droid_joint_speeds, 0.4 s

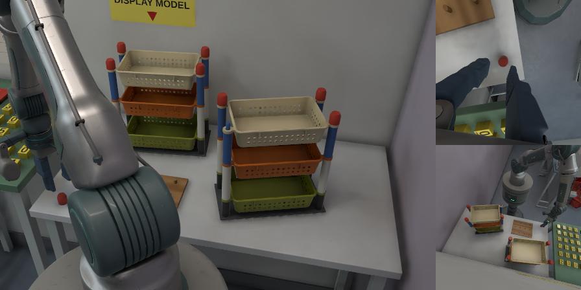R joints -60 45 109 0 26 -14, 290 451 69, 0 0 -100, -96 26 0, 36. Torso joints 253. Base. Camera -328 -318 849, 73 35 -59, 45 -89 1

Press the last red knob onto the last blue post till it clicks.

[0.00, 0.04, -0.01, 0.00, -0.04, 0.00, 0.60, 0.000, 0.000, 0.000, 0.000]
